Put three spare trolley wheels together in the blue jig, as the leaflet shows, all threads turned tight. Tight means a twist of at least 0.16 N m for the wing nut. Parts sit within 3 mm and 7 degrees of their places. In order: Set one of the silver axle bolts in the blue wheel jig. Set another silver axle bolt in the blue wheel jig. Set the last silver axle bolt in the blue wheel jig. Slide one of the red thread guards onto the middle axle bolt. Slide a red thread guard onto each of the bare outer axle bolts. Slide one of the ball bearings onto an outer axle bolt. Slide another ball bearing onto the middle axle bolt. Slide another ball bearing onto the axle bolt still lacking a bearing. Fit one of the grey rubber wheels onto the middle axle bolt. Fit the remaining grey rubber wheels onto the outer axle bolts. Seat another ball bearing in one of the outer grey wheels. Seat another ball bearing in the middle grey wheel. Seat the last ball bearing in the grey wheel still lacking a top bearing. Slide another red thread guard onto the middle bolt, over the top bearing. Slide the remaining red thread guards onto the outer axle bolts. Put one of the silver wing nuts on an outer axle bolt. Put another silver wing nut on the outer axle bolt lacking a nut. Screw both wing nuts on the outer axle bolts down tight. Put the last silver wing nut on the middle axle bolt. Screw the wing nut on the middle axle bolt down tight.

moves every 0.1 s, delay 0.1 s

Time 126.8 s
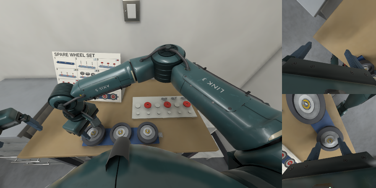C545 R450601299500600500474500404056e521531314 L383597289500600500584500554109e367539215 E490545

R554496526500485500500
R557499529500483500500
R557500529500481500500
R558500529500479499500
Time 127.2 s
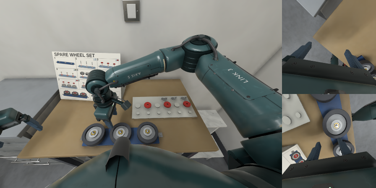C545 R472598310500600500494500400056e544528321 L383597289500600500584500554109e367539215 E490545

R557500529500479499500
R557500529500479500500e557498493
R557501528500478500500
R557500528500479499500
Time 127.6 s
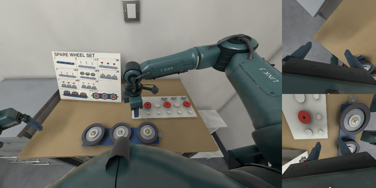C545 R497598322500600500526500403056e571527320 L383597289500600500584500554109e367539215 E490545

R557500529500480499500
R557500529500481500500
R556501529501483500500e541501478
R551503526501486499500
